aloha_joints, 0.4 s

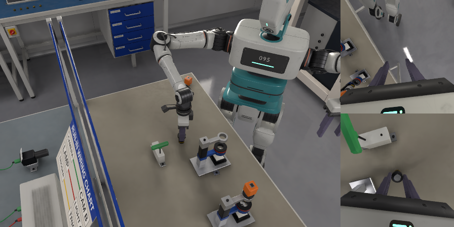R joints 105 51 -117 101 -83 73 116, 463 -270 54, 0 0 -100, -93 -37 0, 41. L joints 137 56 -115 99 -63 101 -114, 421 310 290, 0 0 -100, -44 90 0, 60. Torso joints 388. Base. Camera 1303 -6 1135, -64 -25 -73, -37 93 1
[2.385, 0.973, -2.007, 1.735, -1.098, 1.755, -1.981, 0.47, 1.836, 0.882, -2.050, 1.771, -1.452, 1.275, 2.020, 0.32, 0.388, 0.000, 0.000, 0.000]

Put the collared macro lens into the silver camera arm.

[2.385, 0.974, -2.007, 1.735, -1.098, 1.755, -1.981, 0.47, 1.891, 0.890, -2.016, 1.777, -1.408, 1.346, 2.013, 0.01, 0.388, 0.000, 0.000, 0.000]
